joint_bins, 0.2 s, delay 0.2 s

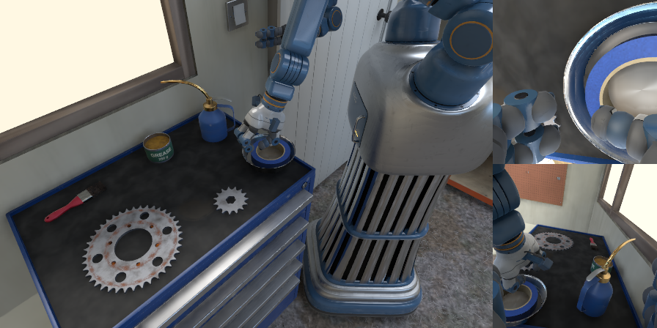R joints 4 45 -13 145 -57 -84 65, 412 -52 247, 69 72 -7, 72 -68 12, 115, tips 0 -72 116, 15 70 117, -15 70 117. L joints -48 73 -56 120 123 17 -72, 483 170 81, 39 19 -90, -80 -41 -43, 24, tips 0 24 108, 16 -22 109, -15 -22 109. Torso joints 402. Camera 453 798 618, 7 -72 -70, -100 -4 -5

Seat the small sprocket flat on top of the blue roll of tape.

128 128 128 128 128 128 128 255 128 128 128 128 128 128 128 128 128 187 90 192 118 101 75 117 75 128 128 128 128 128 128 128 128 128 128
